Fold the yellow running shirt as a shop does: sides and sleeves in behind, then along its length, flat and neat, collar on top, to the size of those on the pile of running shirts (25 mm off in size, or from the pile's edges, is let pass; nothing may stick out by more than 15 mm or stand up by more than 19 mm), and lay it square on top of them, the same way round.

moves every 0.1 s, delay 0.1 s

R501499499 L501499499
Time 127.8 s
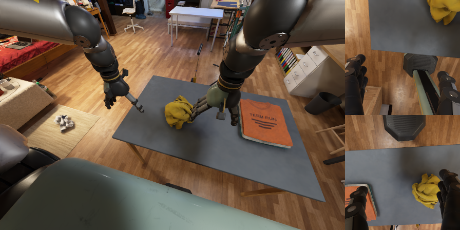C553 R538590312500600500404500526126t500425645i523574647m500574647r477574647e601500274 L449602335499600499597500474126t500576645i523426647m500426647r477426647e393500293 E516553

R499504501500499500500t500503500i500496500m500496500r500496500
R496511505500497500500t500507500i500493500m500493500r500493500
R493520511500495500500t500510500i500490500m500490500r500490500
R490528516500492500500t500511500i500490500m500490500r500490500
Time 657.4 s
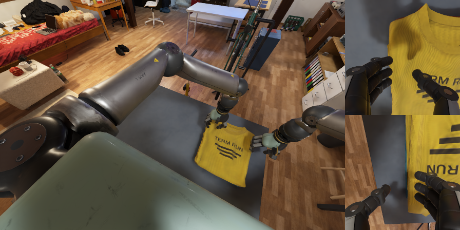C555 R619657301500600500412500547044t500469644i523531646m500530647r477530647e636550240 L562658338501600501589500454036t500527645i523474647m500474647r477474647e496553336 E528555

R502489483 L478490506
R502491482 L476492507
R503492482 L476492507
R503491482 L476493507
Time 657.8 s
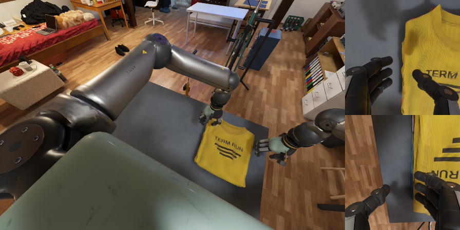C555 R620653294500600500412500547044t500469644i523530646m500530647r477530647e638548232 L553654341501600500589500454036t500527645i523474647m500474647r477474647e487549340 E528555

R503491482 L477493506
R503491482 L476492506
R502492482 L476492506
R502492482 L477493507
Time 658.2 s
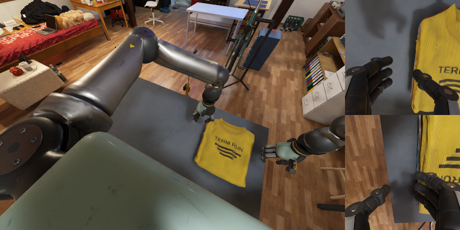C555 R623650285500600500412500547044t500469644i523530646m500530647r477530647e641547221 L542650345501600500589500454036t500527645i523474647m500474647r477474647e475546345 E528555

R503492482e502495484 L477493507e483492504
R503492483 L477492506
R502493486 L481494505
R501495489 L486496504
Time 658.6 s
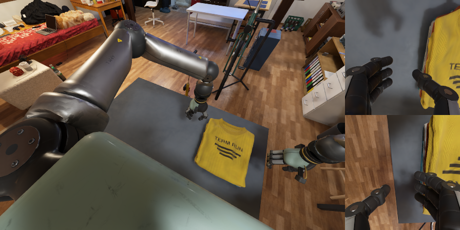C555 R624647279500600500412500547044t500469644i523530646m500530647r477530647e642546215 L534648347501600500589500454036t500527645i523474647m500474647r477474647e468544346 E528555

R500497494 L492497502
hold
hold
hold
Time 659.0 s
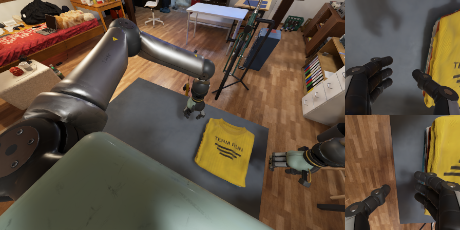C555 R625646277500600500412500547044t500469644i523530646m500530647r477530647e642546212 L531647348500600500589500454036t500527645i523474647m500474647r477474647e464543347 E528555

E498500
E483500
E455500
E421500
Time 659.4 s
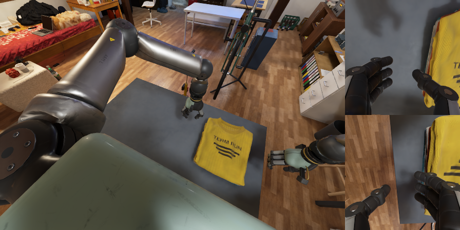C555 R623646282500600500410500543044t500469644i523530646m500530647r477530647e643546217 L527647349500600500590500457036t500527645i523474647m500474647r477474647e460543345 E526555

E391500
E371500
E364500
E371500
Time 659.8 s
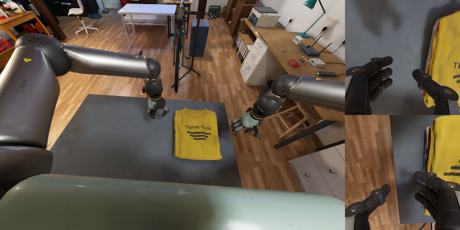C555 R587646331500600500400500498044t500469644i523530646m500530647r477530647e634546282 L471647347500600500600500502036t500527645i523474647m500474647r477474647e413543314 E499555

E394500
E427500
hold
hold
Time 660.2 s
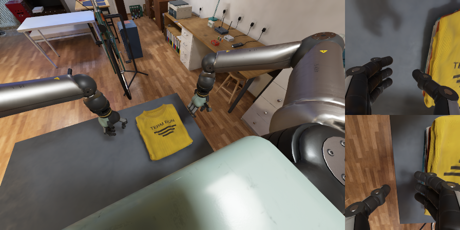C555 R536646357500600500410500455044t500469644i523530646m500530647r477530647e599546333 L424647323500600500589500545036t500527645i523474647m500474647r477474647e386543268 E474555

hold
hold
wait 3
R500498498t500496500i500504500m500504500r500504500 L500498497t500504500i500497500m500497500r500496500
R501496498t500493500i500507500m500507500r500508500 L501497495t500507500i500493500m500493500r500493500
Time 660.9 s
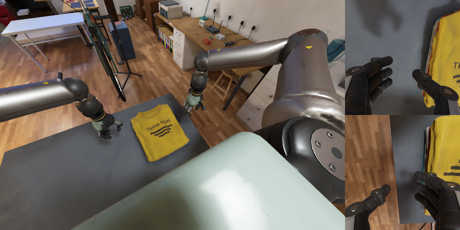C555 R532646358500600500412500452044t500469644i523530646m500530647r477530647e595545337 L420647320500600500588500548036t500527645i523474647m500474647r477474647e384543264 E472555

R502495498t500489500i500511500m500510500r500511500 L501495493t500511500i500490500m500490500r500490500
R503494498t500488500i500512500m500512500r500512500 L502494491t500512500i500489500m500489500r500488500
R503494498t500487500i500512500m500512500r500512500 L502494490t500513500i500488500m500488500r500488500
R503494497t500487500i500512500m500512500r500512500 L502494490t500513500i500488500m500488500r500488500
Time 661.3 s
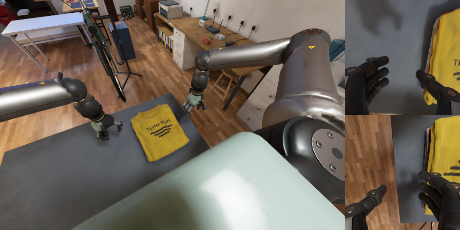C555 R533645358500600500412500452061t500460645i523539647m500539647r477539647e596545336 L421646318500600501588500548052t500536645i523465647m500465647r477466647e383542263 E472555

R503494497t500487500i500512500m500512500r500512500 L501494491t500513500i500488500m500488500r500488500
R503494498t500487500i500512500m500512500r500512500 L502494490t500513500i500488500m500488500r500488500
R503494498 L502494490t500513500i500488500m500488500r500488500
R503494497 L501494491t500510500i500490500m500490500r500491500
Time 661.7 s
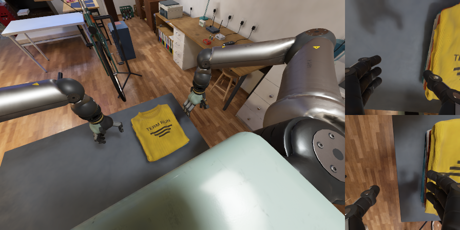C555 R534642358500600500412500452093t500445645i523555647m500555647r477555647e599545334 L422643314500600501588500548083t500551645i523450647m500450647r477450647e381540260 E472555

R503494497 L501493490
R503494498 L502494490
R503494498 L502494491
R503494497 L502494491
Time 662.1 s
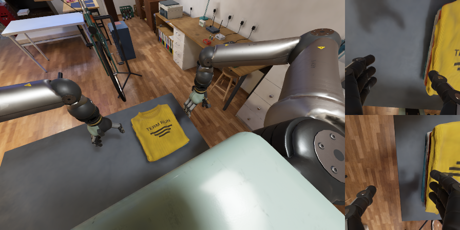C555 R535640357500600500412500452099t500441645i523557647m500558647r477558647e600544334 L423641311500600501588500548098t500558645i523442647m500442647r477443647e380539258 E472555

R503494497 L502494490
R503494498 L502494490
R503494498 L502493490
R503494498 L501494491
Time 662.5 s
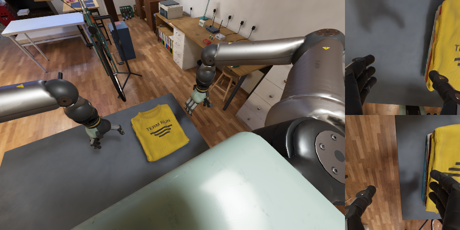C555 R537638357500600500412500452099t500441645i523557647m500558647r477558647e602544332 L424638307500600501588500548099t500559645i523442647m500442647r477443647e379538256 E472555

R502495498 L501495493e501493499
R502496498 L501497494e503492501
L501498496e502495501
hold
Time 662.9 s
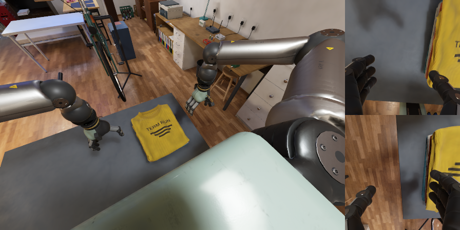C555 R538637357500600500412500452099t500441645i523557647m500558647r477558647e603544331 L425636304500600501588500548099t500559645i523442647m500442647r477443647e379535255 E472555

hold
hold
hold
B499500500
B492500500
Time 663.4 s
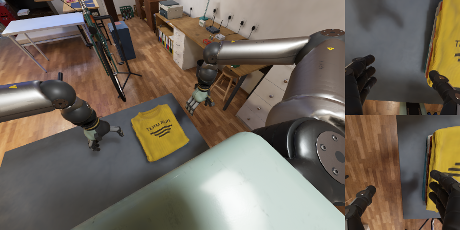C555 R538637357500600500412500452099t500441645i523557647m500558647r477558647e603544331 L425636304500600500588500548099t500559645i523442647m500442647r477443647e379535255 E472555

B478500500
B463500500
L502496493 B452500500
B445500499
